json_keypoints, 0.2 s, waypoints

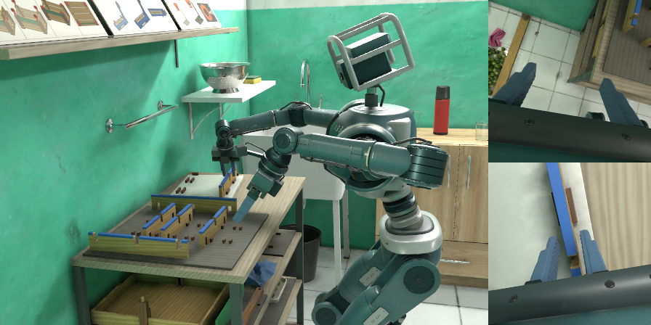R 572 -451 66, 0 -34 -94, -100 -3 1, 29. L 339 415 228, 55 -1 -83, -2 -100 1, 84. Base. Camera 85 1639 681, 19 -95 -26, -98 -19 -3
{"right": {"points": [571.9, -409.8, 179.1, 596.4, -450.0, 66.1, 548.0, -451.6, 66.5]}, "left": {"points": [273.0, 416.9, 328.0, 338.6, 363.1, 228.4, 340.3, 467.3, 227.7]}, "base": [0.0, 0.0, 0.000]}

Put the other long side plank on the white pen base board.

{"right": {"points": [573.4, -393.3, 221.4, 598.2, -433.3, 108.4, 549.7, -435.3, 108.8]}, "left": {"points": [272.7, 416.8, 327.8, 338.3, 363.0, 228.3, 340.0, 467.2, 227.6]}}
